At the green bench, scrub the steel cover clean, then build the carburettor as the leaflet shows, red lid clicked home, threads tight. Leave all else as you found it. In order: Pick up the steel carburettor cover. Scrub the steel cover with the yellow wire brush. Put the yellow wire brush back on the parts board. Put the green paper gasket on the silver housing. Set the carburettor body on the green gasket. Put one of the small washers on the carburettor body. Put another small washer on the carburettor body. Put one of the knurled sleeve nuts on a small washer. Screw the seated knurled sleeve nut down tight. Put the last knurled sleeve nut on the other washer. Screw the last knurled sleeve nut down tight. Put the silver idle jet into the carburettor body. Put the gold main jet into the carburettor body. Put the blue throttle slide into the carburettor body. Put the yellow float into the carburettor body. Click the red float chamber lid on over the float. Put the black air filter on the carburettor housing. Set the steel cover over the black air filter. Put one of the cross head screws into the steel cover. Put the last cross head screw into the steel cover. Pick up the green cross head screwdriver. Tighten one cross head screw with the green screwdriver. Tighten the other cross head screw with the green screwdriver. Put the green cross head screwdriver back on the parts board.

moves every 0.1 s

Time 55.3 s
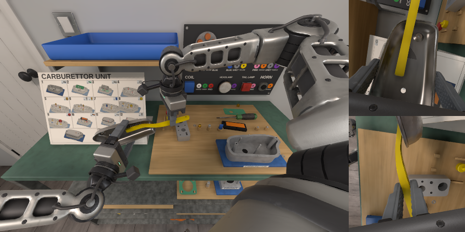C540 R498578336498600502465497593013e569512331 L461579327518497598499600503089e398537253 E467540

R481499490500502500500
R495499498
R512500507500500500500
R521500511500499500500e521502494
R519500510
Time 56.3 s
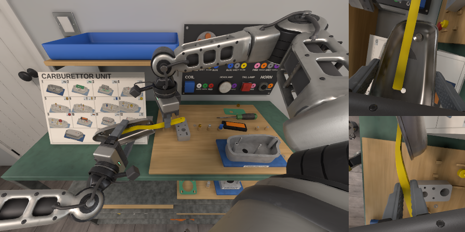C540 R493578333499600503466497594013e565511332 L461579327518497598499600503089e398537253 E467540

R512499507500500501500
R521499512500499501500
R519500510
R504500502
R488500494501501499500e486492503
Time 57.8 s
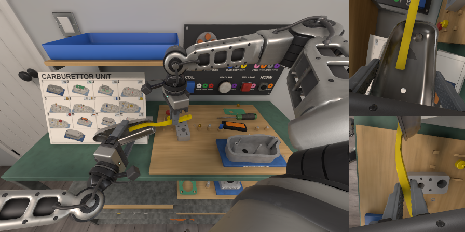C540 R500578337498600503465497594013e573513330 L461579327517497598499600503089e398537253 E467540

R491507496
R482512491500501500500
R478510488500502500500
R481503490
R496500498
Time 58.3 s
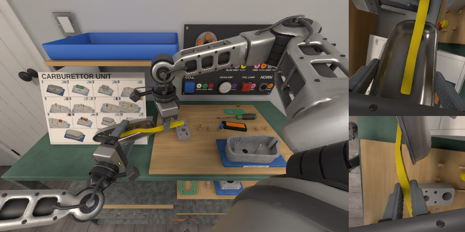C540 R492581333498600503466497594013e564513332 L461579327518497598499600503089e398537253 E467540

R511500507500500500500
R520500511500499500500e520500494
R517500509
R503499501
R489500494501501500500
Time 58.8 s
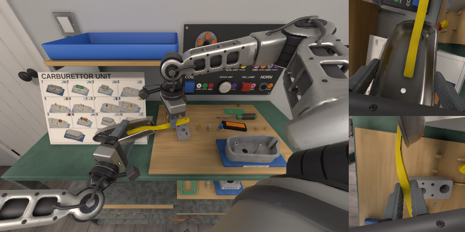C540 R497581336498600503465497594013e570513331 L461579327518497598499600503089e398537253 E467540

R481500490500502500500
R482500490
R496500498500501500500
R512500507500500500500
R520499511500499500500
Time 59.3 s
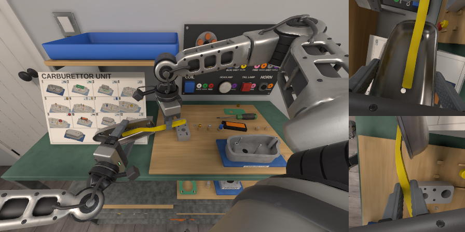C540 R496581335499600502465497594013e566513332 L461579327518497598499600503089e398537253 E467540

R517499510
R503500502
R489500494500501500500
R481500489500502500500
R482500490
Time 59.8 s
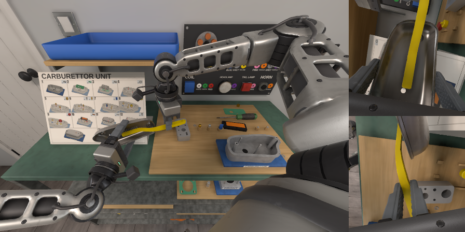C540 R493581334499600503466497594013e566513332 L461579327518497598499600503089e398537253 E467540

R496500498
R511500507500500501500e512498496
R520500511e520501494
R517499509501500500500
R504500502
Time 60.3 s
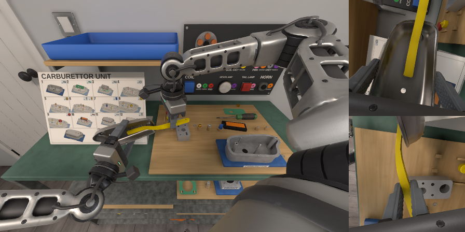C540 R498581336498600503465497594013e570513331 L461579327518497598499600503089e398537253 E467540

R489500494
R481500490500501500500
R482500490
R496500498
R511500506
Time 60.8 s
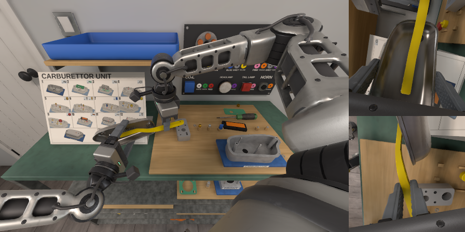C540 R493581334498600503465497594013e564512332 L461579327518497598499600503089e398537253 E467540

R520499511
R518499510500500500500
R503500502
R489500494
R481500490500501500500
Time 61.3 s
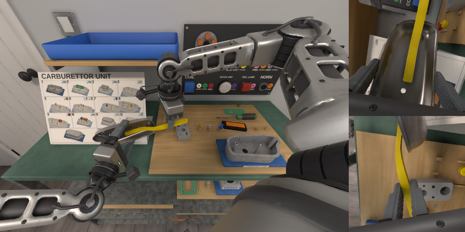C540 R496581335499600503465497594013e568513331 L461579327518497598499600503089e398537253 E467540

R482500490500502500500e481493504
R496500498500501500500
R511499507
R519500511500499501500
R517500509
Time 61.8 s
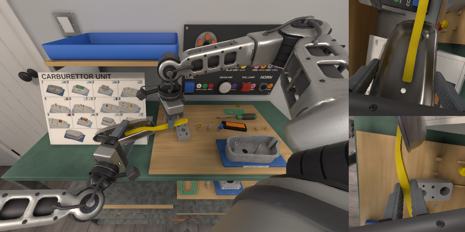C540 R497581336498600503465497593013e568513331 L461579327518497598499600503089e398537253 E467540

R504500502
R489500494500501499500
R481500490500502499500
R482500490500502500500
R496500498500501501500
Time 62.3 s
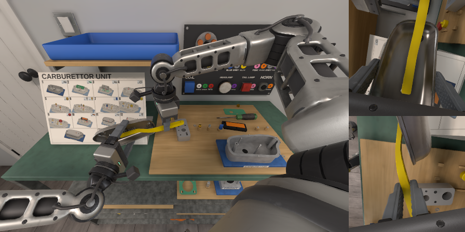C540 R492581333499600503466497594013e564513332 L461579327518497598499600503089e398537253 E467540

R511499506500500501500
R519496510
R517494508500499500500
R510495504
hold
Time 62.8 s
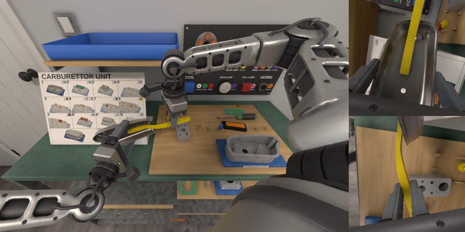C540 R499580336498600503465497593013e571514330 L461579327518497598499600503089e398537253 E467540

hold
hold
R505500491500502500500e504496497
R511501481500503500500
R519501476500503500500
R529501479500503500500
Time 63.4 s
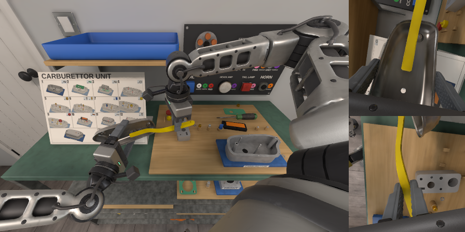C540 R504580330498600503468497595013e576513328 L461579327518497598499600503089e398537253 E467540

R542500495
R551502514500502500500 L499500499
R544509534499505500500 L491499494498500499500
R531517548499508499500 L480499489494500497500e481493478
R523521555499510498500 L470498483491499495500e474492466
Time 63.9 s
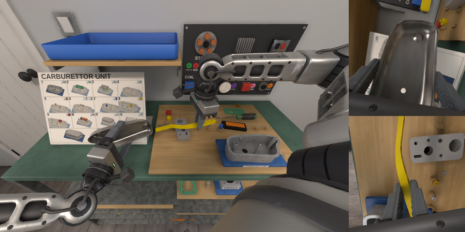C540 R523582337498600502474497596013e594523318 L459579326518499598500600501089e394535249 E467540

R521522557500511499500 L466498479490500495500e470491455
R520522557500511500500 L465497478490500495500e472491450
R520522557500510500500 L465497479490500495500e475492446
R520523558500510499500 L470498482491500496500e482494453
R519522557500511499500 L477498486493500497500e489493464
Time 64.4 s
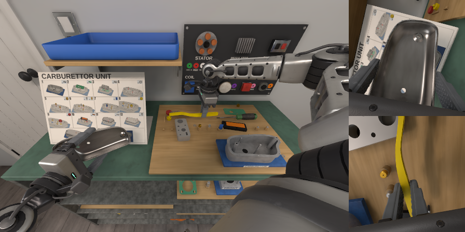C540 R536595370500600500495500600013e589524323 L440578314518518597510598480089e381531223 E467540

R517522551500510500500 L487498492e494496479
R514521542501508500500 L496499497499500499500
R508520526501504500500
R501517511
R498511502 L500500500
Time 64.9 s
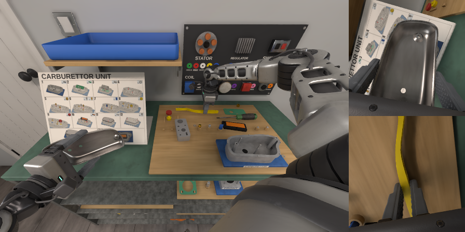C540 R542606387500600500506500600013e579527329 L437578312519521596512597477089e380530218 E467540

R499505500
hold
hold
hold
R499500500500500500521
hold
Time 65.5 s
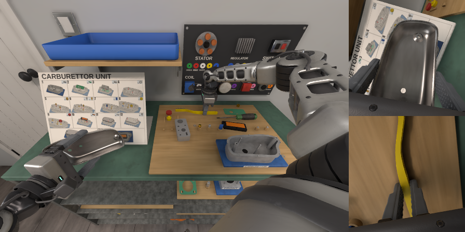C540 R542607387500600500506500600025e578528329 L437578312518520596511597477089e380530218 E467540

hold
hold
R501495500
R501487500
R509479501
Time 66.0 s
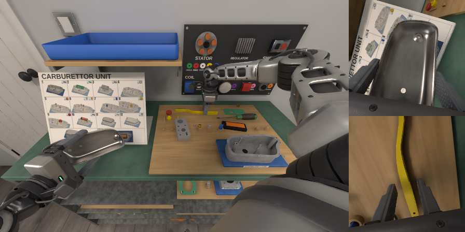C540 R542604387500600500506500600034e579527329 L437578312519520596511597477089e380530218 E467540

R524476503500501500500
R539481505e518493489
R549490506500501500500
R550500507
R548507506500501499500
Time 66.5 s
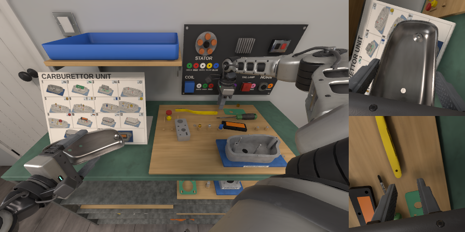C540 R562598390500600500507500600034e587526324 L437578312519520596511597477089e380530218 E467540

R540510505500501499500
R528509503
R516506502
R507503501
R502501501500501500500
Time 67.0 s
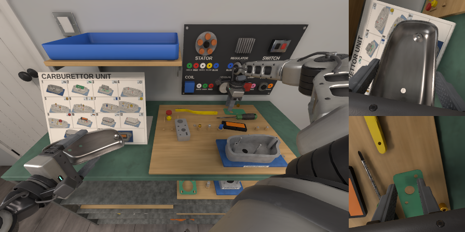C540 R575601391500600500508500600034e590528323 L437578312518520596511597477089e380530218 E467540

hold
hold
hold
R500500500500500500538
hold
hold
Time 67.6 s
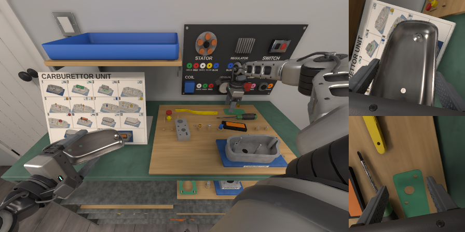C540 R575601391500600500509500600072e589528323 L437578312518520596511597477089e380530218 E467540

hold
R500504500500499500500
R501511502
R501515502500499500500
R501516501
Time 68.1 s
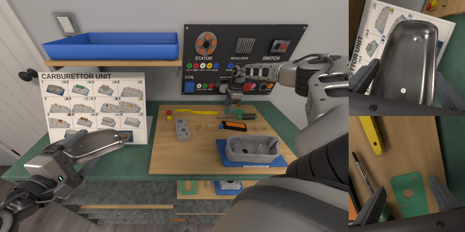C540 R575604392500600500508500600072e588529324 L437578312518520596511597477089e380530218 E467540

R501512500
hold
hold
hold
R500502500500500500496
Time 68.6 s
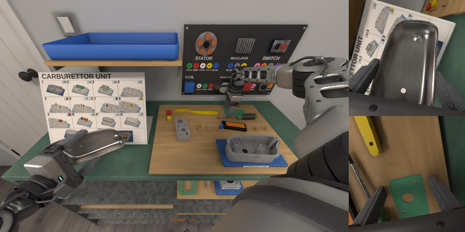C540 R575608392500600500508500600071e587530324 L437578312518520596511597477089e380530218 E467540

hold
R500502500500500500496
hold
R500502500500500500496
hold
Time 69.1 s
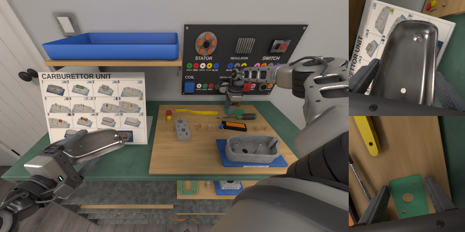C540 R575608392500600500508500600061e587530325 L437578312518520596511597477089e380530218 E467540

R500502500500500500496
hold
R500502500500500500496
hold
R500502500500500500496
hold
R500496499
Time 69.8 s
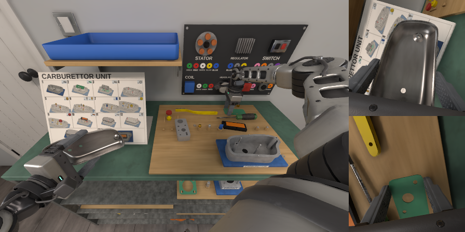C540 R575608392500600500508500600056e587530325 L437578312519520596511597477089e380530218 E467540

R500487499
R499476493500499499500
R497467481
R494468467500498499500
R492475455
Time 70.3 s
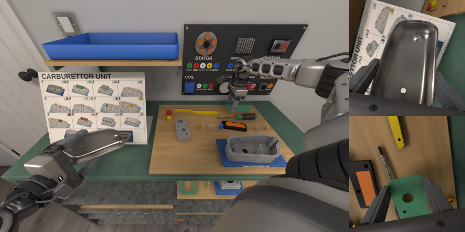C540 R573594382501600501505499600056e596527317 L437578312519520596511597477089e380530218 E467540

R490481448499499500500
R490483445499499501500
R490484445499498501500
R489485445
R489487444498498500500e515520469
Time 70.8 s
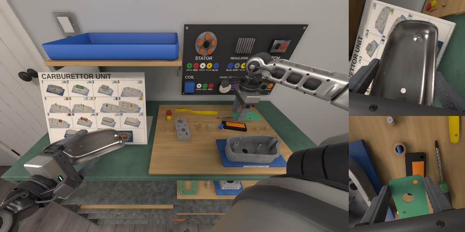C540 R568586356501600501503499600056e611535298 L437578312519520596511597477089e380530218 E467540

R490491443e513523468
R492496444499498501500
R494502447e511512465
R496504455e509502470
R497504468498499500500e507495479
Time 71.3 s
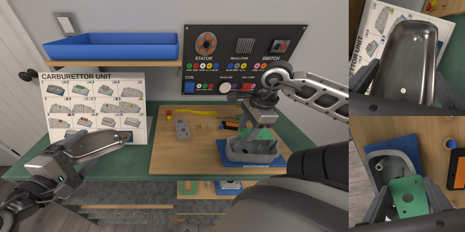C540 R565585327500600501501499600056e617544281 L437578312519520596511597477089e380530218 E467540

R498503481e504494488
R499502491
R500501496
R500501499500500500500
hold
hold
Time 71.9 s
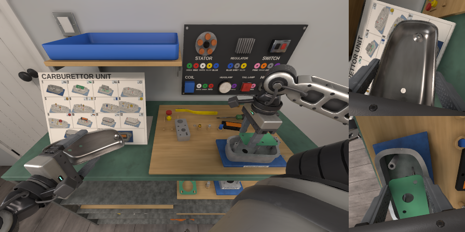C540 R564585324500600500500500600056e618542277 L437578312518520596511597477089e380530218 E467540

hold
R500504500501500500500
R499508500
R499509500
R500508500
R500509500
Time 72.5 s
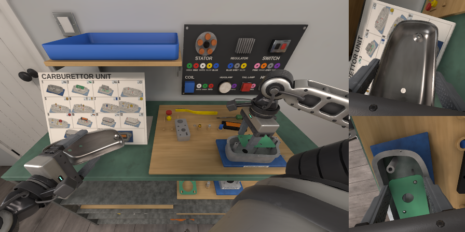C540 R564588324500600501500499600056e618542277 L437578312518520596511597477089e380530218 E467540

R500511500
R500507500
hold
R500500500
hold
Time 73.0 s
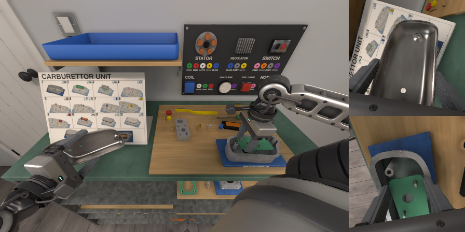C540 R564592324500600501500499600056e618541276 L437578312518520596511597477089e380530218 E467540

R500500500500500500510
hold
hold
hold
R500499500
R500490500
